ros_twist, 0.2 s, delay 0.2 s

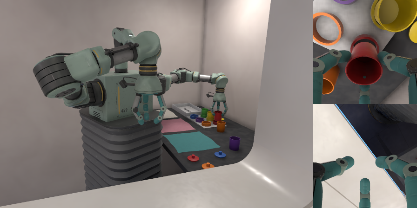R 382 -131 1170, 0 0 -100, 0 100 0, 39, tips 0 -28 146, 24 14 146, -24 14 146. L 131 724 969, 0 1 -100, -58 81 0, 47, tips 0 31 147, 28 -16 147, -27 -16 146. Base. Camera 919 -583 1396, -72 65 -24, 67 74 1

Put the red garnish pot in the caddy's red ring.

right_twist: {linear: {x: 0.000, y: 0.000, z: 0.000}, angular: {x: 0.00, y: 0.00, z: 0.00}}
right_gripper: {position: 0.039}
right_thumb: {thumb_x: 0.000, thumb_y: 0.000, thumb_z: 0.000}
right_index: {index_x: 0.000, index_y: 0.000, index_z: 0.000}
right_middle: {middle_x: 0.000, middle_y: 0.000, middle_z: 0.000}
left_twist: {linear: {x: 0.001, y: 0.001, z: -0.022}, angular: {x: 0.00, y: 0.00, z: 0.00}}
left_gripper: {position: 0.032}
left_thumb: {thumb_x: 0.000, thumb_y: 0.000, thumb_z: 0.000}
left_index: {index_x: 0.000, index_y: 0.000, index_z: 0.000}
left_middle: {middle_x: 0.000, middle_y: 0.000, middle_z: 0.000}
cmd_vel: {linear: {x: 0.000, y: 0.000}, angular: {z: 0.00}}
